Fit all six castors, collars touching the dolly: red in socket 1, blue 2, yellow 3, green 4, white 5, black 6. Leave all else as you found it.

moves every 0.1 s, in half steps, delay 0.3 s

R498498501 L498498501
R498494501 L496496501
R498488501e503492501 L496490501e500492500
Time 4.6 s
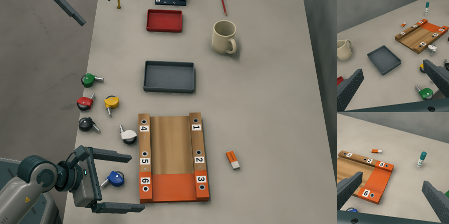C555 R490794400577560524526505404128e383773322 L457791549570554453445499417128e360812618

R496480499e502482499 L496480501e500484500
R496470499e502472499 L498470501e500472500
R496460499e502460499 L497460499e499462498
R498450501e502450499 L497452499e500454500
R498440501e504446501 L496442501e502446499
R496432501e504442501 L496432501e504438501
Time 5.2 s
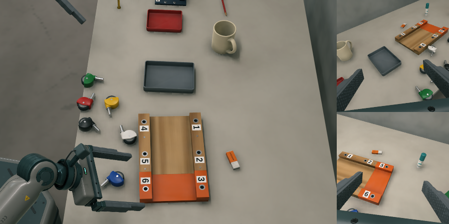C555 R490790400576560524526505404128e383769322 L457787549570554453445499417128e360808618

R496434501e504444501 L496434501e504440499
R496438501e504444501 L497436499e504442499
R498444501e503446501 L498446501e500448500
R498448501e503452501 L498448501e500452500
R497454499e502456499 L496456501e500458500
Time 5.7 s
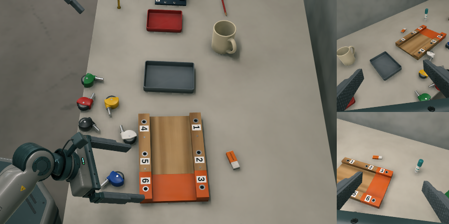C555 R490779400576560524526505404128e383758322 L457776549570554453445499417128e361796618

R496454499e502456499 L496454501e499458498
R496446501e502448499 L496446501e500450500
R496448501e504448501 L496446501e500450500
R496448501e504448501 L496448501e500450500
R496446501e504448501 L496446501e500450500
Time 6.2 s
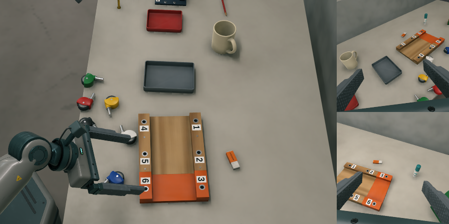C555 R490769399576560524526505404128e383748322 L457766549570554453445499417128e361786618

R498444501e504448501 L497446499e500448500
R497448499e502450499 L497448499e500452500
R497446499e502448499 L497448499e500450500
R496446501e502448499 L496448501e500450500
R496446501e504448501 L496446501e500450500
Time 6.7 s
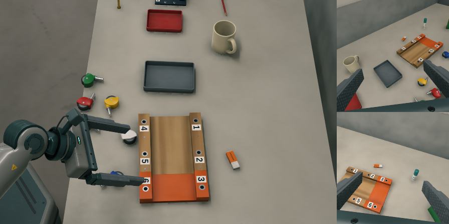C555 R490758400576560524526505404128e383737322 L457755549570554453445499417128e361775618

R496448501e504450501 L496448501e500452500
R496448501e504450499 L496448501e500452500
R496446501e502448499 L496448501e500450500
R496446499e502450499 L496448501e500450500
R496446499e502448499 L496446501e500450500
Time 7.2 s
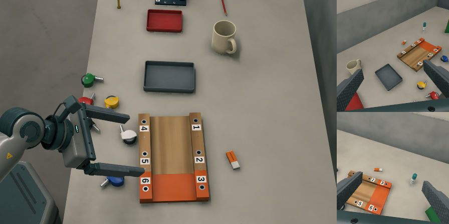C555 R490747400576560524526505404128e383726322 L457744549570554453445499417128e361765618

R497444499e504446501 L496444501e502448499
R498444501e504446501 L497444499e502448499
R496448501e504450501 L497448499e502450499
R496448501e504450501 L497450499e502452499
R496450501e502452499 L496450501e500454500
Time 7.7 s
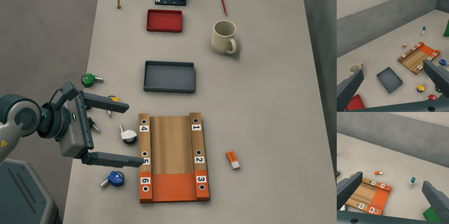C555 R490735399576560524526505404128e383715322 L457732549570554453445499417128e361754618

R496452501e502452499 L496452501e500456500
R496452499e504454499 L496452501e500456500
R496452499e502452499 L496454501e497454499
R496456501e502450499 L496458499e496456499
R496466501e502460499 L496466499e496466499
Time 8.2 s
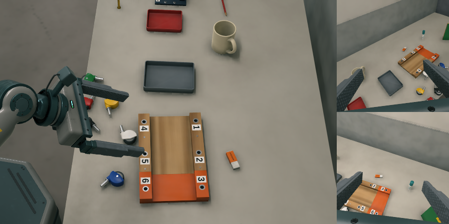C555 R490726400576560524526505404128e383705322 L457722549570554453445499417128e361744618

R496476501e502472499 L496476501
hold
hold
hold
L496496499
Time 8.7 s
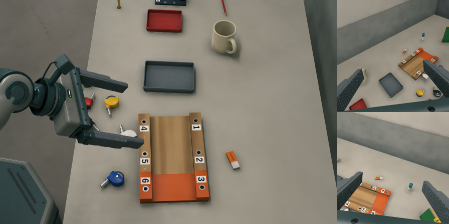C555 R490720400576560524526505404128e383698322 L457716549570554453445499417128e360738618

hold
hold
R498496501500500500460
R499498503500500500460
R503502510501500502460
R511510526504502505470
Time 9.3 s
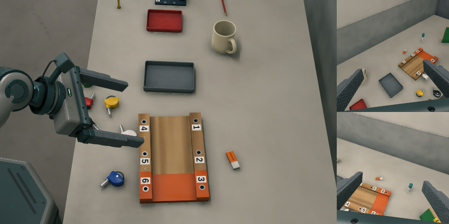C555 R490719400576560524526505404116e383698322 L457716549570554453445499417128e360737618

R520522548507502508500
R532540578513504513500
R542558602516506518500e648516528
R542576623522508522500e671532541
R537592633526510527500e675544552
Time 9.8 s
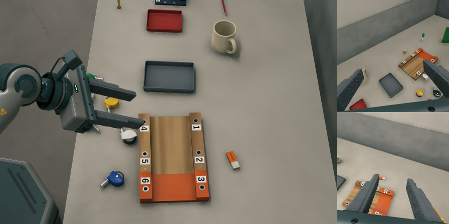C555 R495724408573563526524511404058e393697323 L457716549570554453445499417128e360737618

R524602639528512529500e667556561
R512610639531512530500
R498614637531516532500
R489620634533518536500
R475624630535522537500
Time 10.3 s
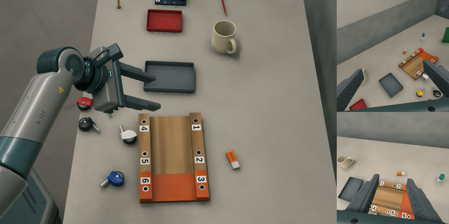C555 R502742433564570533514531406058e427706333 L457716549570554453445499417128e360737618

R466628627536524539500
R453628620536528541500
R443628615538530545500
R432628608539536548500
R424628603539540550500
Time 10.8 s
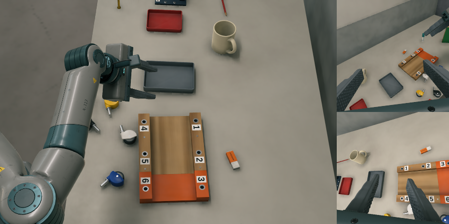C555 R499768460550576542488554417058e450720348 L457716549570554453445499417128e360737618

R414628597539544555500
R407626589538548557500e528600567
R396626582537554562500e517606564
R389624574536560564500
R383620566534566567500
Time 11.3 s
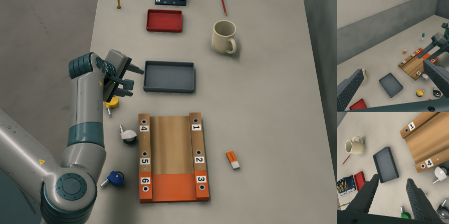C555 R484796482536578552446562444058e460739362 L457716549570554453445499417128e360737618

R378618557533570569500
R376610547529574570500
R381602535527574569500
R398582523520564561500
R420564511514552548500
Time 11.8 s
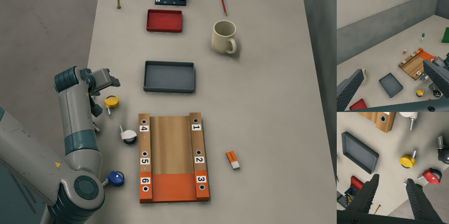C555 R461821495524578558406534493058e456765373 L457716549570554453445499417128e360737618

R447540505508536531500
R469524502504522518500
R485510501
R494502500
hold
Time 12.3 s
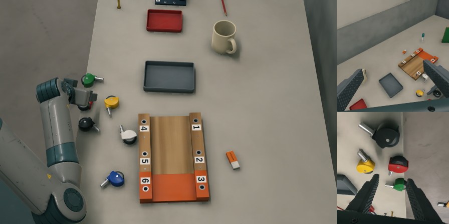C555 R445834499519579559404502530058e445782376 L457716549570554453445499417128e360737618

hold
hold
hold
R496496499
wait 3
R499512504
